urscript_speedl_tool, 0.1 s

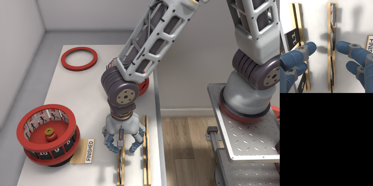R -48 680 440, 0 100 0, -100 0 -2, 29, tips 18 -23 147, 18 23 146, -18 41 147, -18 -41 146. Base. Camera 807, 0 72 70, 100 0 0

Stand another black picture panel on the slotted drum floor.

speedl(in_tool([0.002, 0.031, 0.041, 0.00, 0.00, 0.00]), a=5)
rq_move(196)
set_thumb([0.000, 0.000, 0.000])
set_index([0.000, 0.000, 0.000])
set_middle([0.000, 0.000, 0.000])
set_ring([0.000, 0.000, 0.000])
set_base([0.000, 0.000, 0.00])
